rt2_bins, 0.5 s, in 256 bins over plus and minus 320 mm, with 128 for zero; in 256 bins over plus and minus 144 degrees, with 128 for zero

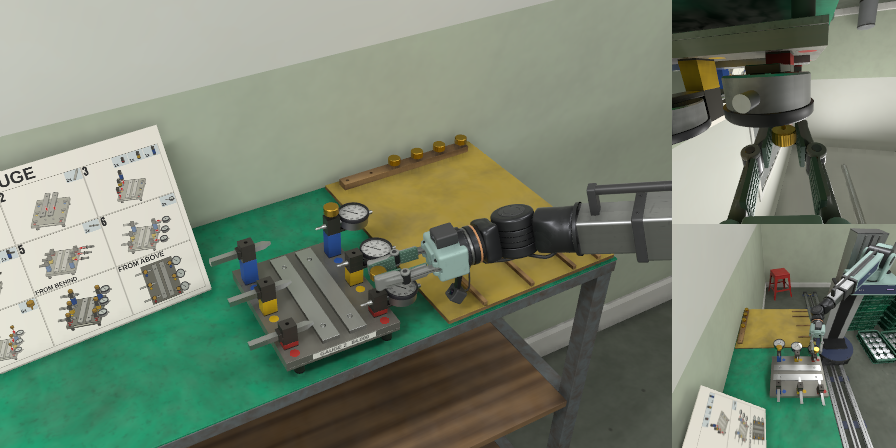R 636 -471 122, 97 -19 -14, 20 98 1, 24. Base. Camera 1103 341 926, -35 -72 -60, -89 45 -3

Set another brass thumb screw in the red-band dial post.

0 128 128 125 128 128 128 254 128 128 128
